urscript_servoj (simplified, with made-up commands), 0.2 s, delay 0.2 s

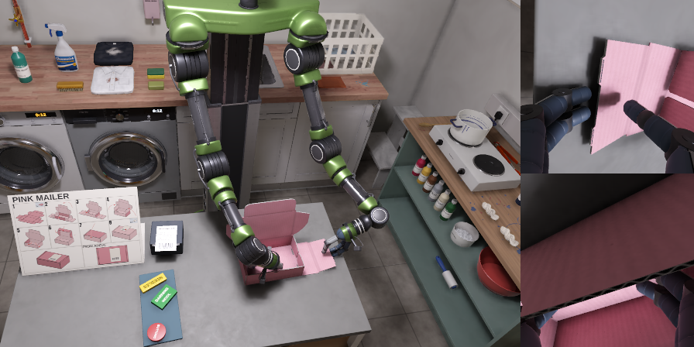R joints -10 35 47 43 -80 124, 592 -34 22, -38 10 -92, -38 -92 5, 61, tips 0 -39 146, 12 39 147, -12 38 146. L joints 20 29 50 65 -103 72, 593 241 28, 1 -49 -87, 2 -87 49, 34, tips 0 26 145, 12 -25 147, -12 -25 146. Torso joints 709. Base. Camera 1364 -410 1354, -66 27 -70, 28 95 9
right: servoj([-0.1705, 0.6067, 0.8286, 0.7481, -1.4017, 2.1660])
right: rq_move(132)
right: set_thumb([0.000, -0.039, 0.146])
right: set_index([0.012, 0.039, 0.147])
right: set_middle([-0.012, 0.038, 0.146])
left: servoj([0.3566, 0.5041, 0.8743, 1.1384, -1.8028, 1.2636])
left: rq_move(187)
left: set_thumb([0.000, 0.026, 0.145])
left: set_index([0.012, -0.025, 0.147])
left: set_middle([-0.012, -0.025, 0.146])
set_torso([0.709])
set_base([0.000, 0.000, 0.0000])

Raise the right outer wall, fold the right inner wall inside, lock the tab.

right: servoj([-0.1647, 0.6138, 0.7775, 0.7656, -1.3781, 2.1222])
right: rq_move(162)
right: set_thumb([0.000, -0.038, 0.146])
right: set_index([0.012, 0.026, 0.147])
right: set_middle([-0.012, 0.038, 0.147])
left: servoj([0.3298, 0.4873, 0.9020, 1.1470, -1.7834, 1.2863])
left: set_thumb([0.000, 0.026, 0.146])
left: set_middle([-0.012, -0.025, 0.147])
set_torso([0.708])
